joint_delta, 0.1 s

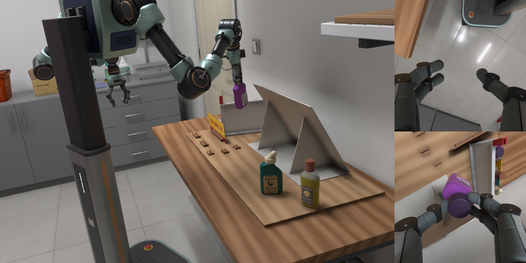R joints 10 28 118 38 -107 -24, 483 -299 328, 27 13 -95, 71 64 29, 25, tips 0 -24 145, 12 18 147, -12 18 147. L joints -36 37 139 29 -96 28, 233 299 215, 0 0 -100, -100 0 0, 49, tips 0 34 146, 12 -33 147, -12 -33 147. Torso joints 918. Base. Camera -690 -1347 667, 62 71 -34, 73 -68 -10

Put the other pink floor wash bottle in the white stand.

R499504499505504501485t500517494i500487496m500487496 L503491500494493494501t500501500i500500500m500500500 B500510538
